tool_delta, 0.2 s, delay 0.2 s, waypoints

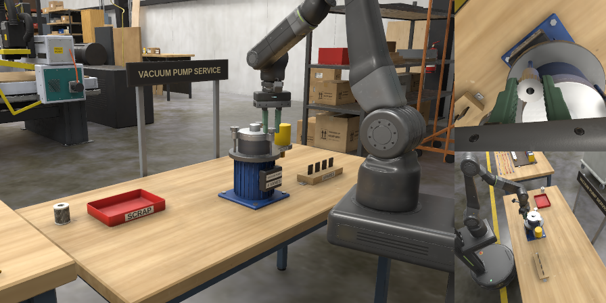R 142 264 1308, 0 100 0, -98 0 -18, 27. Base. Camera 514, 0 25 97, 100 0 0

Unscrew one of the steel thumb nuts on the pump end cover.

R500499500500500455510 B500500500
